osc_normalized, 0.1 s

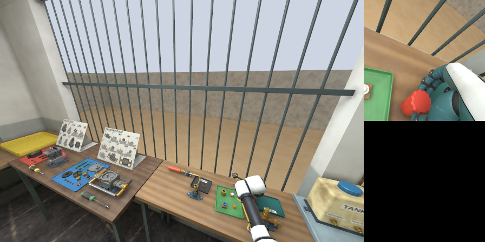R 580 -459 55, 0 0 -100, 68 -73 0, 37, tips 15 19 125, 24 72 126, 6 71 126, -10 40 66, -21 39 60. Base. Camera 89 -11 735, 93 -7 -35, -7 -100 0

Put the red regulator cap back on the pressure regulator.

[0.000, 0.000, 0.000, 0.000, 0.000, 0.000, 0.57, 0.006, 0.053, -0.018, 0.000, -0.028, -0.006, 0.000, -0.024, -0.011, 0.000, 0.005, -0.016, 0.002, 0.000, -0.016, 0.000, 0.000, 0.000]
